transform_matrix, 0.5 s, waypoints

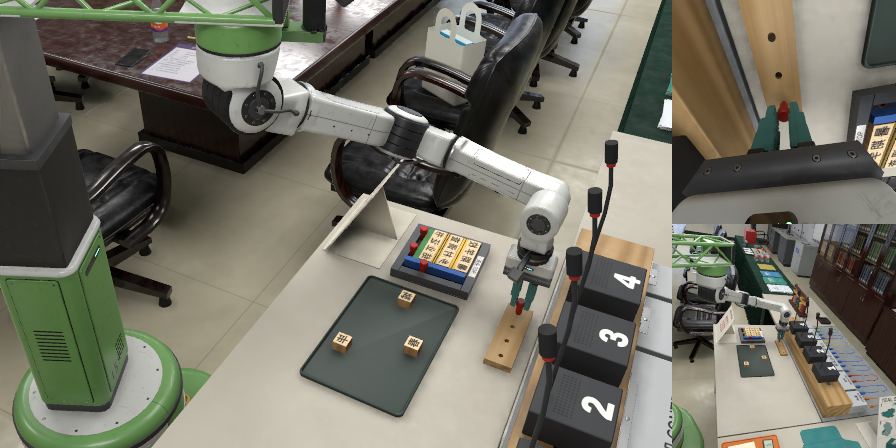R 896 -9 56, 0 0 -100, -92 40 0, 18. Base. Camera 513 -1065 1042, -1 80 -61, 100 3 3
matrix: -0.402 -0.916 0.002 0.896 -0.916 0.402 0.002 -0.009 -0.003 -0.001 -1.000 0.056; gripper: 0.018
base: 0.000 0.000 0.000

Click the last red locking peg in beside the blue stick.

matrix: -0.401 -0.916 0.002 0.880 -0.916 0.401 0.002 0.002 -0.003 -0.001 -1.000 0.093; gripper: 0.000
